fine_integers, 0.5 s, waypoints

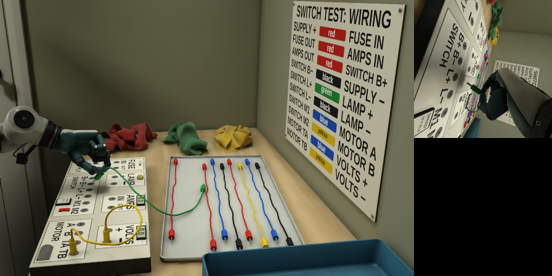R 481 -464 95, 42 -69 -59, 86 52 -1, 0, tips 17 38 107, 19 52 109, 6 45 62, -10 43 56, -22 42 50. Base. Camera 173 -1424 503, 50 81 -31, 85 -53 0
48134,-46415,9451,11081,19690,-5716,0,1696,3801,10661,1893,5235,10851,650,4481,6236,-1044,4339,5564,-2235,4161,5036,0,0,0

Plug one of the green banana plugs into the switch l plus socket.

47269,-45011,7963,10323,18214,-6343,0,1812,4411,10358,1993,4636,10451,647,4486,6233,-1078,4283,5544,-2199,4161,5028,14,-16,0
